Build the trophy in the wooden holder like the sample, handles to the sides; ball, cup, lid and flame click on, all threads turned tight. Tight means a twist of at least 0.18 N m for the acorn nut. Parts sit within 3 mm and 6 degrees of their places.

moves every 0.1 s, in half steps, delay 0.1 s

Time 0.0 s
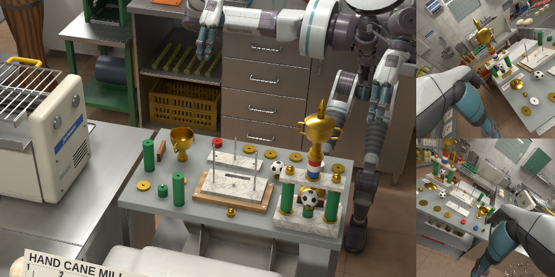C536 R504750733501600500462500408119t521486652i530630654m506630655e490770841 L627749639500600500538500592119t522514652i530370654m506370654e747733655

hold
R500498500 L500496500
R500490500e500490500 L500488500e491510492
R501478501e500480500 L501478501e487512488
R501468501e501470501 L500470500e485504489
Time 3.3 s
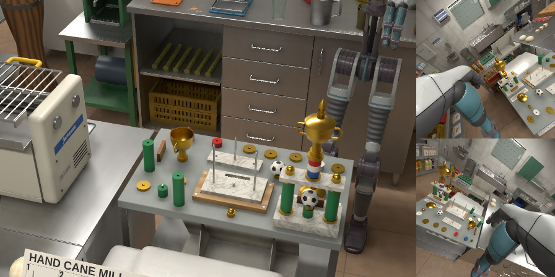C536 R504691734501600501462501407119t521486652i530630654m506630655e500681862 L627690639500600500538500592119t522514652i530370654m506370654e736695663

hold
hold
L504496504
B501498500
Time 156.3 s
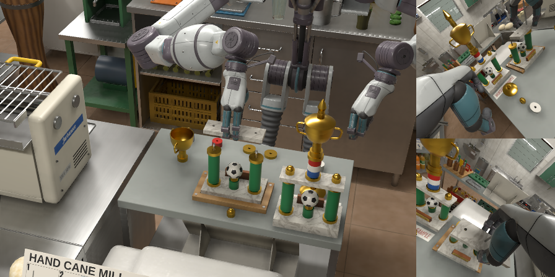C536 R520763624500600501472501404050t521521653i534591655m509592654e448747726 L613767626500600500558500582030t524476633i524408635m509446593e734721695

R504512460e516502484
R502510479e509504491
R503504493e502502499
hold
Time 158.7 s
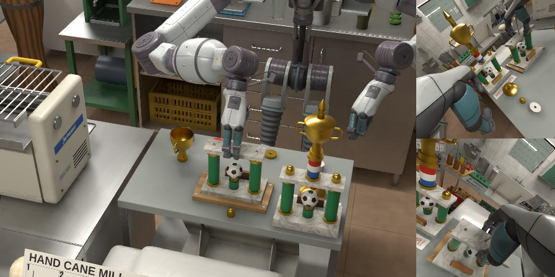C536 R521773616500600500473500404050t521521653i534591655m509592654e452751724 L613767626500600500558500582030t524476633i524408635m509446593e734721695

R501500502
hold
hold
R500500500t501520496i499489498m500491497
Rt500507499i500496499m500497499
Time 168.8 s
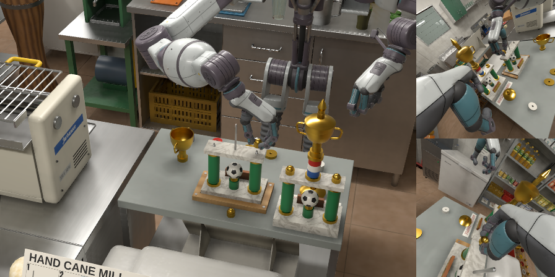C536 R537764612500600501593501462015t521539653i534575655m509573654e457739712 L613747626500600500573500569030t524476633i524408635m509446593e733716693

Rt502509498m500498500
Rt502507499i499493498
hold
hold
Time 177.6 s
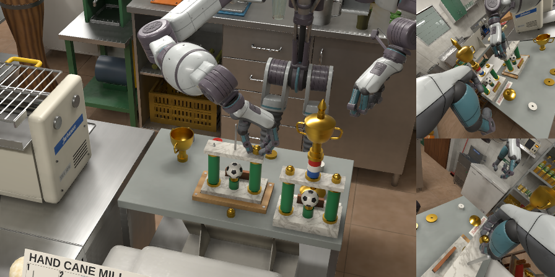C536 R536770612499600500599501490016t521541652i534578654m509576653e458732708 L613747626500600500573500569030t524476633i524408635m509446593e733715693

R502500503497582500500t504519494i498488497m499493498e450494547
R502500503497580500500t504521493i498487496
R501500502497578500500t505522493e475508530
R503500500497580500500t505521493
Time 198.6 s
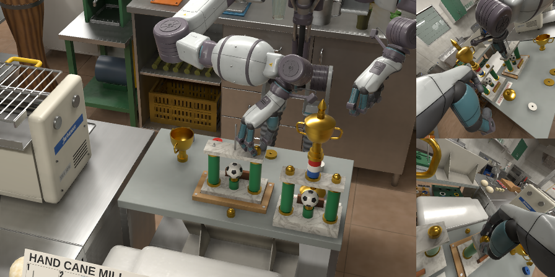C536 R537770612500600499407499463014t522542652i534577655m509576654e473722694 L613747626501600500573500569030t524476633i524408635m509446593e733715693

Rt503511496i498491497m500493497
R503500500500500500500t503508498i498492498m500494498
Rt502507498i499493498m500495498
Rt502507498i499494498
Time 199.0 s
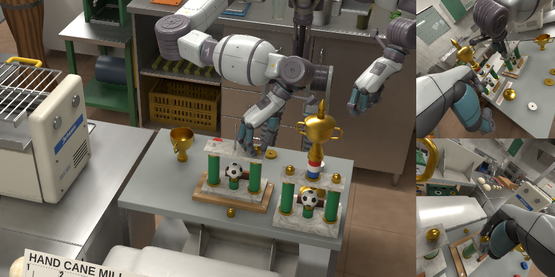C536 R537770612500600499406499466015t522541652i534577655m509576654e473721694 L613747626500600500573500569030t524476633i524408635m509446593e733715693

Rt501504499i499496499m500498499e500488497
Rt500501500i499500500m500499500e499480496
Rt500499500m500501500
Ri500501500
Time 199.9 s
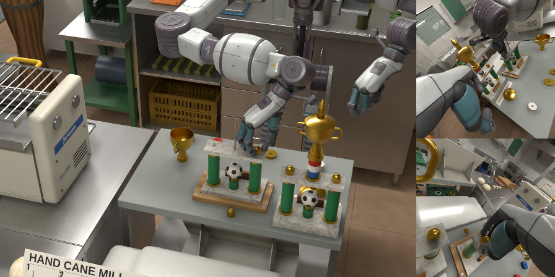C536 R538770613500600499406499466022t522538653i534581655m509580655e473719693 L613747626500600500573500569030t524476633i524408635m509446593e733716693

Ri500500499
Ri500499500e500490500
R500498500m500499500e499480498
R500496500500490500500e491466501
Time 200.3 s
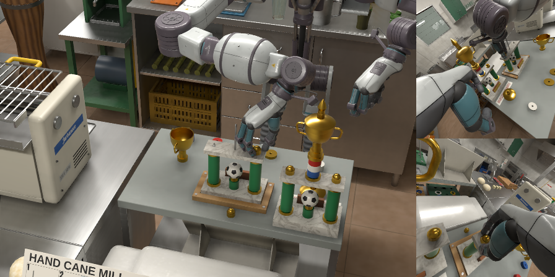C536 R538770613500600500406499466024t521537653i534582654m509582654e473718693 L613747626500600500573500569030t524476633i524408635m509446593e733715693

R500498500500472500500e474464511
R497498500502444499500
R496500501502412499500m500499500e423476554
R494500502502392499500
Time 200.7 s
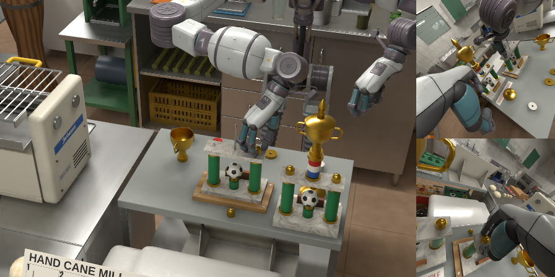C536 R538770612499600500416499446024t522537653i533581654m509582654e468711696 L614747626500600500573500569030t524476633i524408635m509446593e733716693

R495496503499388498500e409484576
R495500503500394497500t500499500
R496498501500404497500t500498500e439496563
R498498497499414496500
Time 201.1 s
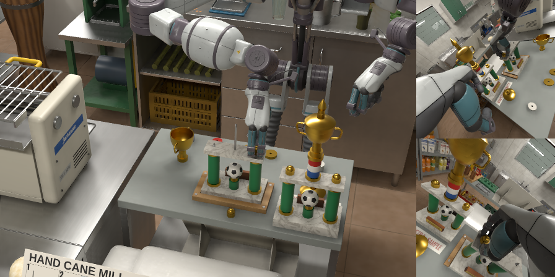C536 R537770613498600501488501401024t521537653i533581654m509581654e451708710 L613747626500600500573500569030t524476633i524408635m509446593e733716693

R498498497499420496500
R497502500500426497500e479500522
R496498498500432497500
R498498497500434497500
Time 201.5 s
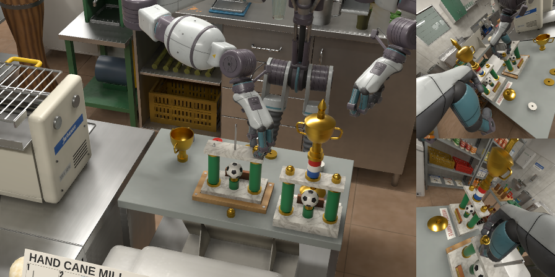C536 R536770613498600500545501410026t521535653i533581654m509581654e444707717 L613747626500600500573500569030t524476633i524408635m509446593e733716693

R498500497500434497500
R498500497502434499500
R498500497502434499500e524548478
R500498497502430499500e540580469
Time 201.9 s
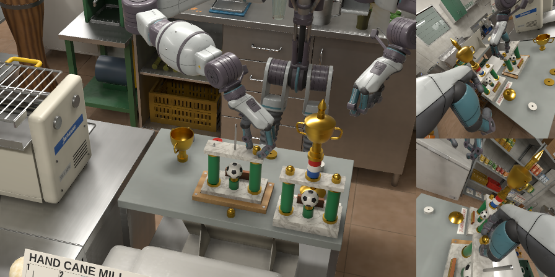C536 R536769612499600499581501442026t521535653i533581654m509581654e445710717 L613747626500600500573500569030t524476633i524408635m509446593e733716693

R500504497504418499500e564604455
R500504497504410499500e586596442
R500504497503434500500
R500500497501470502500e533516477
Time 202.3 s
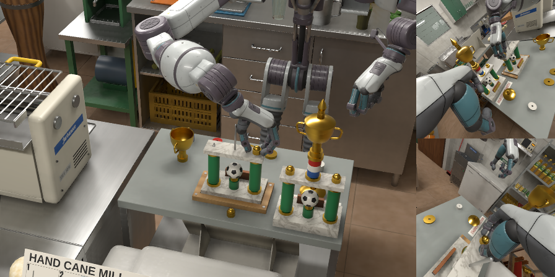C536 R536770612501600499600499497026t521535653i533581654m509581654e457729708 L613747626501600500573500569030t524476633i524408635m509446593e733716693

hold
R499502506503500500500
Rt500499500
Rt500503500i500496500m500497500
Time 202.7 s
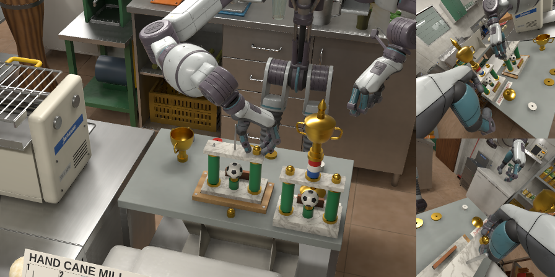C536 R536770612500600500600500504026t521535653i533581654m509581654e461731705 L613747626500600500573500569030t524476633i524408635m509446593e733716693

R502504499m500496500
Ri500495500m500496500
Rt500503501i500501500
R498500501500516500500t500501500i500499500m501500500
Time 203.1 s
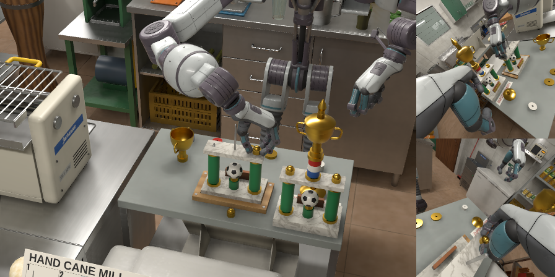C536 R536770612500600500600500504020t522538653i534578655m509577654e461731705 L613747626500600500573500569030t524476633i524408635m509446593e733716693

R498502501500536500500t501513496i499492497m500494497
R500502503498556501500t502519493i498489496m499492496
R500500503498574501500t503519493i498489496m499491496
R500500503497582500500t503521493i498489497m499491497e450492550
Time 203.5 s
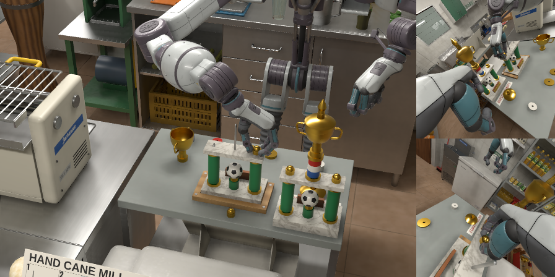C536 R536770612499600500598501480016t521540652i534577654m509576653e456732710 L613747626500600500573500569030t524476633i524408635m509446593e733716693

R501500504496582498500t504525491i498485496m500489496
R502500503497580500500t504529488i498483494m500487494e473508534
R502500503499580498500t504527489i498484494m500488494
R502500503499580498500t504525491i497486495m499489495
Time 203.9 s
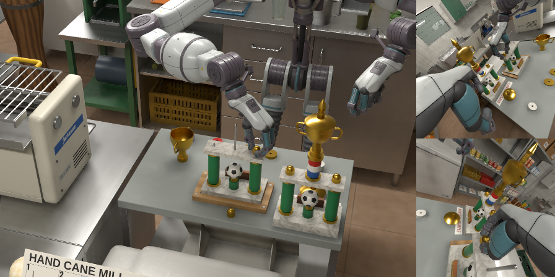C536 R536770612499600501564501423015t521541652i534577654m509575653e448732718 L613747626500600500573500569030t524476633i524408635m509446593e733715693

R504500502498582501500t504523492i497487496
R504500502498584501500t503522492i498488496m499491496
R504500502498590501500t503520493
R506500501498598501500t503518494i498489496m500492497
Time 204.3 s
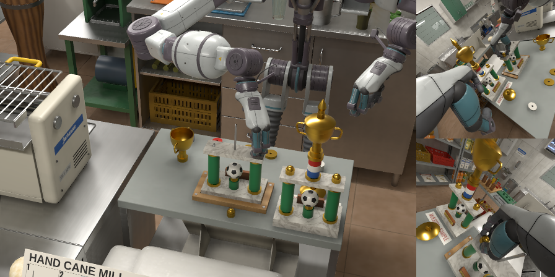C536 R536770613501600501507501400015t521541652i534577654m509575653e449734718 L613747626500600500573500569030t524476633i524408635m509446593e733715693

R507500500500608503500e571512435
R507500500500614503500
R507500500500598503500t503519493i498488496
R507500500501572504500t503521493i498487496m499491496e570508450
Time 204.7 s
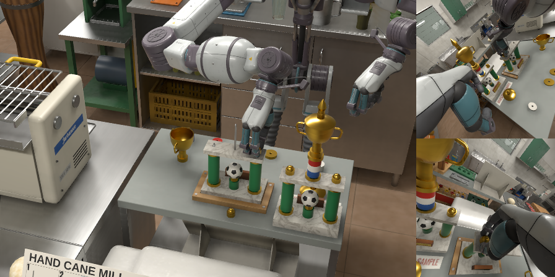C536 R537770613502600500435501424015t521541652i534578654m509575653e463738706 L613747626501600500573500569030t524476633i524408635m509446593e733715693

R507500500501556504500t503522492m499490496e541454454
R507500500501552502500i498486496e522398452
R504500499501546502500t503522492e517386458
R504500499501528502500e514428475
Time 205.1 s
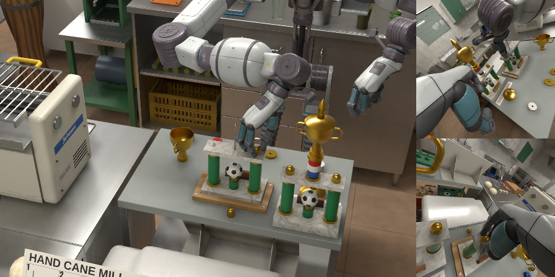C536 R537770613500600499409500458015t522542652i534578654m508575653e472729697 L613747626501600500573500569030t524476633i524408635m509446593e733715693

hold
Rt503520493
hold
Rt501513496i498491497m500493497
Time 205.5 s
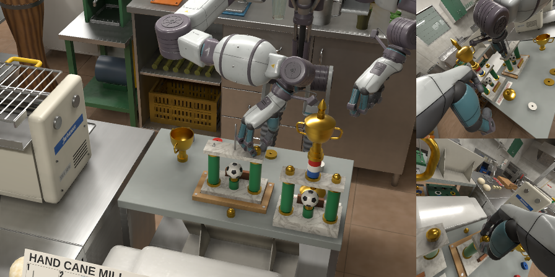C536 R537771613499600500406499466014t522542652i534577654m508575653e473720694 L613747626500600500573500569030t524476633i524408635m509446593e733715693

R503498500t500504499i499497499m500498499e500490497
Rt499500500i500501500m500501500e498482497
Rt499500500m500501500
Rt500499500m500501500
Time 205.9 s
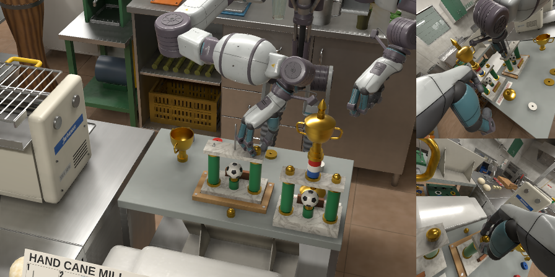C536 R537770613499600500406499465017t522541652i535579655m508577654e473719693 L613747626500600500573500569030t524476633i524408635m509446593e733715693

Ri500500499m500501500
Rt500498500i500501500m500501500
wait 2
Rm500500499e502488499
R500498500500496500500i499500499e496474501
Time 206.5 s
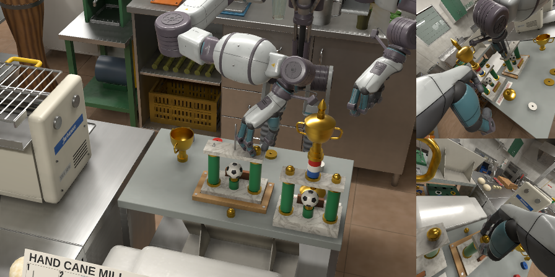C536 R538770613500600500406500465021t522539652i535581655m508579654e473718693 L613747626500600500573500569030t524476633i524408635m509446593e733715693

R500496500500478500500i499499499e479462508
R498500501500454500500
R497500502502420499500e432474546
R496498501502396499500
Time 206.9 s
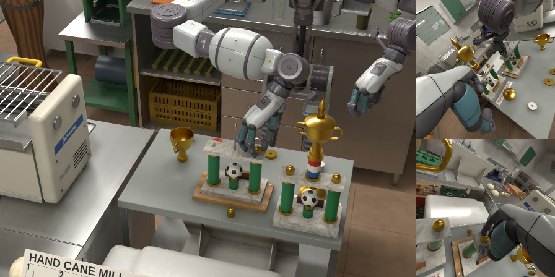C536 R538770613499600500417499444021t522539652i534581654m508580653e469712695 L614747626500600500573500569030t524476633i524408635m509446593e733716693

R496498501500388497500e409482576
R497500502500392497500
R496498501499402498500e433494565
R497500500499412496500
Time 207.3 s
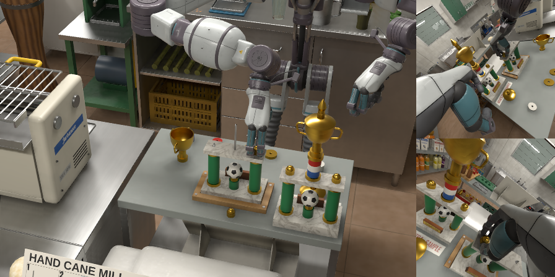C536 R537770613498600501483500401021t522539652i534581654m508579653e452708709 L613747626500600500573500569030t524476633i524408635m509446593e733715693

R499500498501418494500
R498496497500426497500e478496528
R496498498500432497500m500499500
R496498498500434497500t500501499
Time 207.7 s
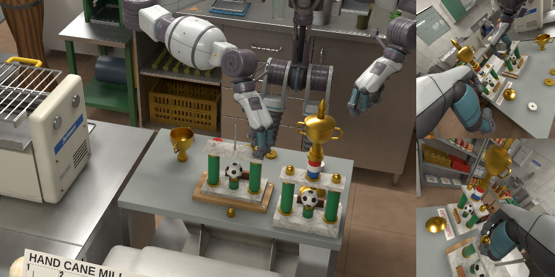C536 R536770613498600500541501409021t522538652i534580654m508579653e444707717 L613747626500600500573500569030t524476633i524408635m509446593e733715693

R498504497502434496500
R498502497502434499500i500501501m500500501
R498500497502432499500
R500498497502432499500t499500500e532568472
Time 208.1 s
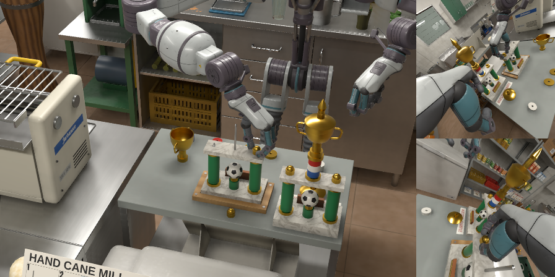C536 R536770613499600499575501434021t522539651i534581654m508579654e445710717 L613747626500600500573500569030t524476633i524408635m509446593e733715693

R502500496503424500500t499500501e556602458
R500506497503412500500e581608445
R500502497504424499500e578568447
R502502499504460499500m500501500
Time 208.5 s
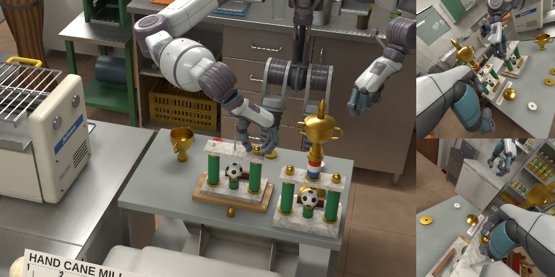C536 R536770612500600498600500493022t522538652i534582655m508579654e455728709 L613747626501600500573500569030t524476633i524408635m509446593e733716693

hold
hold
R498500504501500502500t501501499
Rt500498501i500495500m501498501
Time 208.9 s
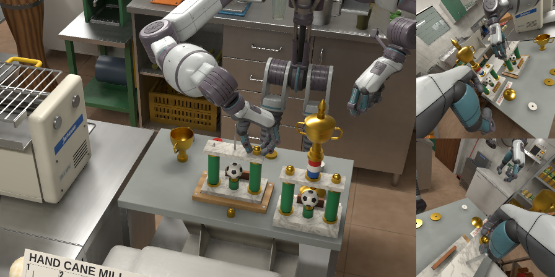C536 R536770612500600500600500503022t521538652i534582655m508580654e461731705 L613747626500600500573500569030t524476633i524408635m509446593e733715693

R502504499t500500501i500497499m501499499
Rt501515496i499491497m501492497
Rt504532488i498485494m500486493
R498498501500510500500t504532487i498486495m499486494
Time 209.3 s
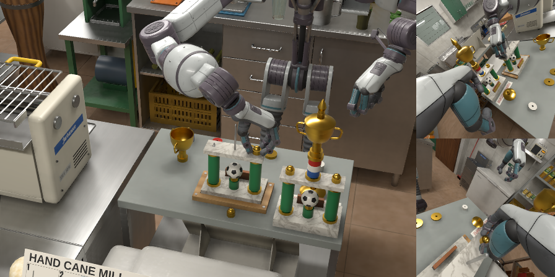C536 R536770612500600500600500503017t522540652i534577654m509577653e461731705 L613747626500600500573500569030t524476633i524408635m509446593e733715693

R500498500500530500500t503531488i497485495m499486494
R501498502498550501500t504531487i497484495m499486494
R502498503498568501500t504529488i497485495m500488495
R502500503497580500500t504528489i497486495
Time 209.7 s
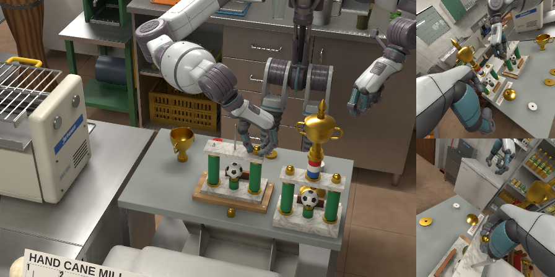C536 R536770612499600500597501476013t521542652i535576654m508576653e457732709 L613747626500600500573500569030t524476633i524408635m509446593e733715693

R502500503497582500500t504524491i497488496m500490496
R502500503499580498500t504521493i497490497m500491497
R503500500499580498500t504519494i498492497m500493497e483504522
R503500500500580500500t505516495
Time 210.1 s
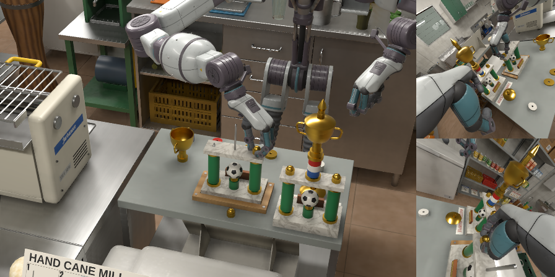C536 R536770613500600500567500425014t520542652i534576654m509576653e448732718 L613747626500600500573500569030t524476633i524408635m509446593e733715693

R503500500498580501500t504515496i498493498m500494498
R504500502498580501500t504514496
R506500501498588501500t504515495
R504502499498596501500t504514496
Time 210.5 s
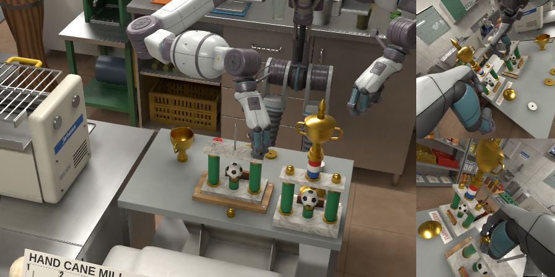C536 R536770613500600500513500401014t521542652i534576654m509576654e449734719 L613747626500600500573500569030t524476633i524408635m509446593e733715693

R504502499500604503500t504513496e564512438
R506502498501612502500
R506500498501606502500
R506500498501582504500e578512445
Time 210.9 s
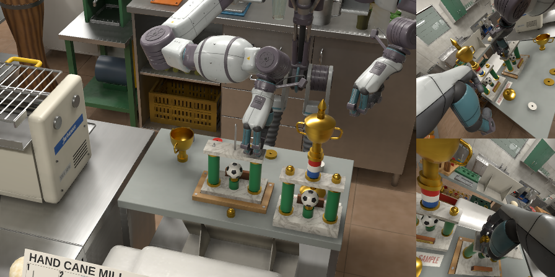C536 R537770613502600499439501421015t521541652i534576654m509576654e461738707 L613747626501600500573499569030t524476633i524408635m509446593e733716693

R507502500502560503500e550468453
R507502500502552503500e525410453
R504502499502550503500t504514496m500493497e519384455
R503500500503534500500e516418471
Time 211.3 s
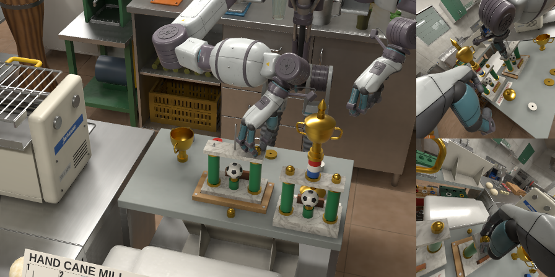C536 R537771612500600499410499456014t521542652i534576654m509577654e472731697 L613747626501600500573500569030t524476633i524408635m509446593e733716693

Rt504515495i498491497m500492497
hold
hold
Rt502508497i499495498m500496498
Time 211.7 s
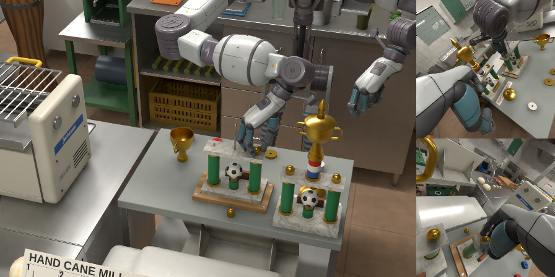C536 R537771612500600499406500466014t522542652i534577654m509577654e473721694 L613747626500600500573500569030t524476633i524408635m509446593e733715693

Rt500501500i500499500m500499500e500486497
Rt499500500i500501500m500501500
Rt500499500m500501500
Rt500499500m500501500
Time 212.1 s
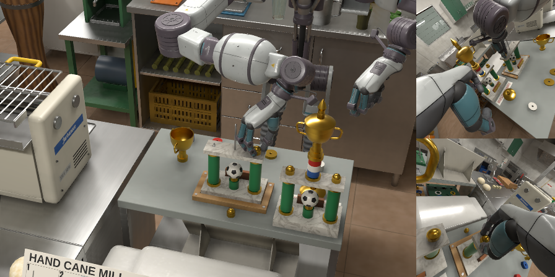C536 R538770613500600499406500466017t522541652i535579655m508578654e473719693 L613747626500600500573500569030t524476633i524408635m509446593e733715693

R502500499i499500500m500501500
Rt500498500i499501500m500502500
R500500500
Ri500501500m500501500e499490498
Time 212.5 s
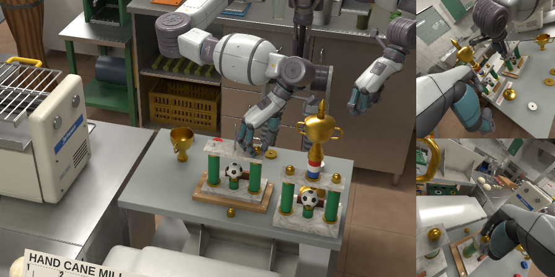C536 R538770612500600500406500466020t521540652i534580655m508580654e473719693 L613747626500600500573500569030t524476633i524408635m509446593e733715693

R500498500e498480497
R500498500500490500500i500500499e491468501
R500498500500470500500e475464513
R498498501500444500500m501500499
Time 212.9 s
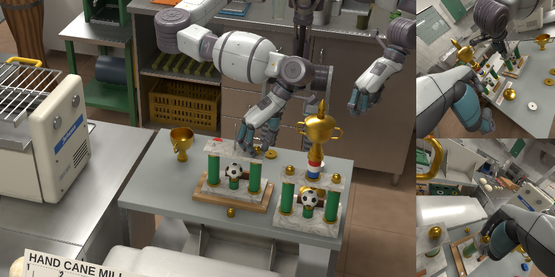C536 R538770612500600500408500461022t521539652i534581654m508581654e472715693 L613747626500600500573500569030t524476633i524408635m509446593e733716693

R497500502500412500500e424474552
R494500502500392500500i500499501
R494498502502388499500m500499500e409486576
R494498502500394497500
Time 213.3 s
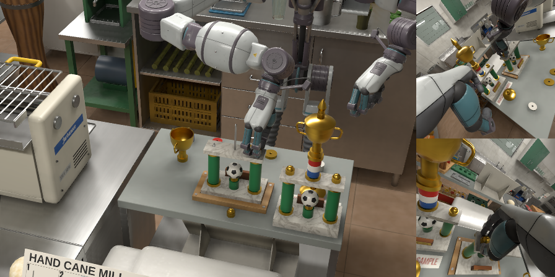C536 R537770613498600501452500412022t521539652i534581654m509581653e459709703 L613747626500600500573500569030t524476633i524408635m509446593e733716693

R496498501499406496500e439496563
R497500500499414496500
R499498498500420497500m500499500
R496500498500426497500t500499500
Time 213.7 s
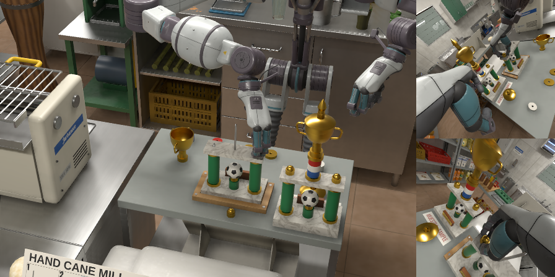C536 R537770613498600500519500402021t522539652i534580655m509581653e446707715 L613747626500600500573500569030t524476633i524408635m509446593e733715693

R498500497500432497500e489500513
R496500498500434497500
R498498497502434496500
R498500497503434498500
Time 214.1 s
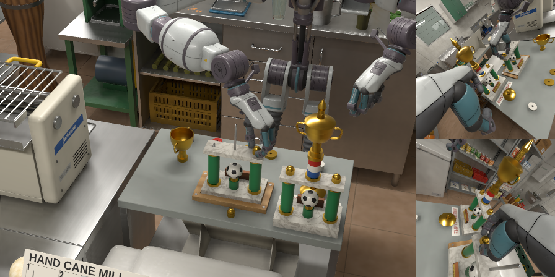C536 R536770613498600499565500424022t522538652i534580655m509580653e444708718 L613747626500600500573500569030t524476633i524408635m509446593e733716693

R500500497502434499500e524548478
R500500497502430499500t500499501i500501500e538580471
R499502498503418500500m500501501e562604456
R498504497503410500500t500499501e584598443
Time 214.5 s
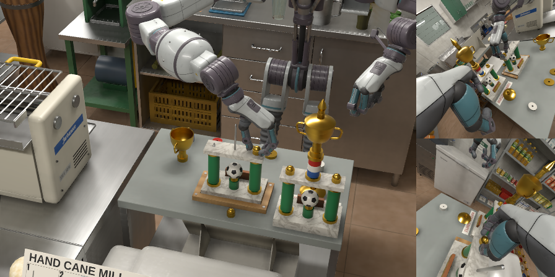C536 R536770612499600499594500466023t521537653i534580655m509580653e448718714 L613747626501600500573500569030t524476633i524408635m509446593e733715693

R500504497503434500500t500499500
R502502499503470500500t500499500
R501498502t500499500
Rt500499500
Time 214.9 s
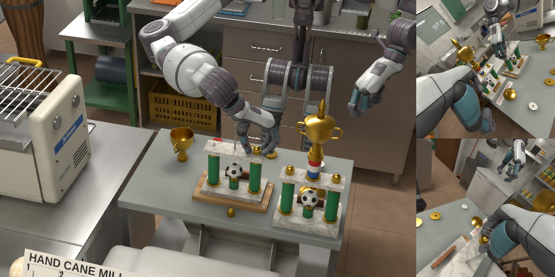C536 R536770611500600499600500504025t521536653i534581655m509581654e460730706 L614747625500600500573500569030t524476633i524408635m509446593e733715693

hold
hold
Rt500503500i500497500m500498500
R500502500t500505500i500495500m500495500
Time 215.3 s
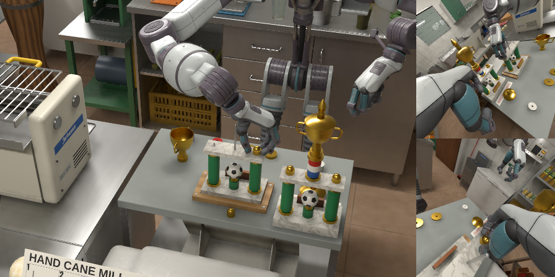C536 R536770612500600500600500504025t521535653i534581655m509581654e461730705 L613747626500600500573500569030t524476633i524408635m509446593e733715693

Rt500501500i500499500m500499500
R498500501500504500500t501509497i499496498m500496498
R498500501500522500500t502517495i498492497m500494497
R500500500500542500500t501510497i499495498m500496498
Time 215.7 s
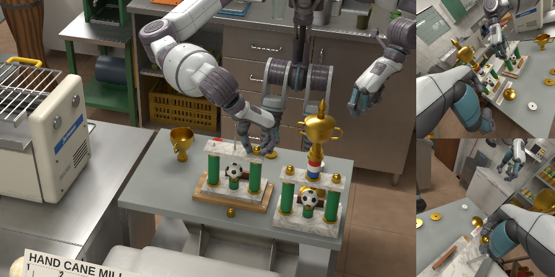C536 R536770612500600500600500501018t521540652i534578654m509577654e460731705 L613747626500600500573500569030t524476633i524408635m509446593e733715693

R501500502498562501500t502514496i499492498m499494498
R500500503497578500500t502519494i499490497m499492497
R500500503499582498500t503523492i498487496m499490496
R501500502499580498500t503525490i498486495m500489495e468506538
